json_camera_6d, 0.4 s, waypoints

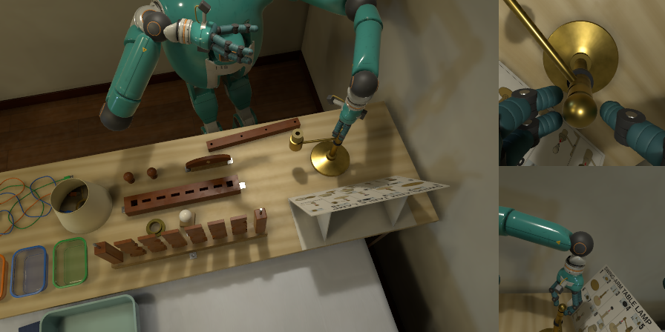R 1 -315 893, 99 15 1, -11 71 -69, 126, tips 0 -75 146, 12 74 147, -12 74 147. L 309 -120 1164, 0 43 90, 55 -75 36, 29, tips 0 23 145, 12 -23 146, -12 -23 147. Base. Camera 1217, 0 -43 -90
{"right": {"position": [0.001, -0.315, 0.893], "rotation": [0.111, -0.682, -0.723, -0.108, 0.715, -0.691], "gripper": 0.126, "thumb": [0.000, -0.075, 0.146], "index": [0.012, 0.074, 0.147], "middle": [-0.012, 0.074, 0.147]}, "left": {"position": [0.309, -0.120, 1.164], "rotation": [-0.834, -0.499, 0.236, 0.552, -0.754, 0.356], "gripper": 0.029, "thumb": [0.000, 0.023, 0.145], "index": [0.012, -0.023, 0.146], "middle": [-0.012, -0.023, 0.147]}, "base": [0.000, 0.000, 0.000]}

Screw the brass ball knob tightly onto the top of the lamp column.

{"right": {"position": [0.001, -0.315, 0.892], "rotation": [0.110, -0.681, -0.724, -0.109, 0.715, -0.690], "gripper": 0.126, "thumb": [0.000, -0.075, 0.146], "index": [0.012, 0.074, 0.147], "middle": [-0.012, 0.074, 0.147]}, "left": {"position": [0.309, -0.120, 1.164], "rotation": [-0.766, -0.581, 0.275, 0.643, -0.693, 0.326], "gripper": 0.020, "thumb": [0.000, 0.022, 0.146], "index": [0.012, -0.017, 0.147], "middle": [-0.012, -0.015, 0.147]}, "base": [0.000, 0.000, 0.000]}
